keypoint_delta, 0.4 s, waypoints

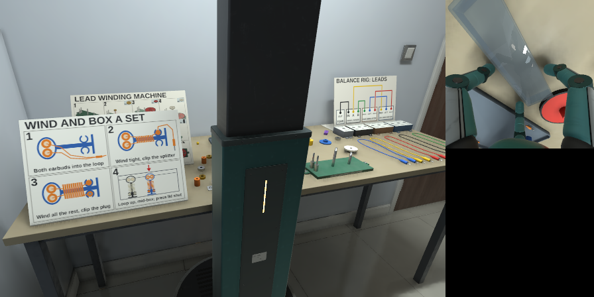R 264 445 1171, 0 100 0, 51 0 -86, 97, tips 0 -57 153, 48 28 153, -50 29 153. Base. Camera 468, 0 40 92, 100 -1 0

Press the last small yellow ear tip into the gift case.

R501487500501500497497501505t500502499i500500500m502499500 B500500500
